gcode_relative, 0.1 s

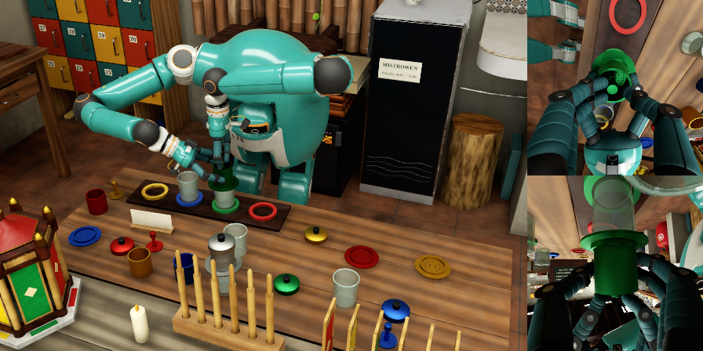R 370 -10 886, -22 82 -54, -97 -26 0, 48, tips 0 -32 145, 12 33 146, -12 32 146. L 373 -8 929, 0 -1 -100, 98 21 0, 18, tips 0 18 145, 12 -17 147, -12 -17 147. Base. Camera 1580 525 1723, -80 -27 -54, -31 95 -2

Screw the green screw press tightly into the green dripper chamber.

T1 G91 G1 X0.0 Y0.0 Z0.0 A0.0 B0.0 C0.0 S33.2
T2 G91 G1 X0.0 Y0.2 Z-0.9 A0.0 B0.0 C0.0 S16.1
T2 M100 (thumb) 0.0 -2.4 -0.3
T2 M100 (index) 0.0 3.0 -0.3
T2 M100 (middle) 0.0 2.7 0.1
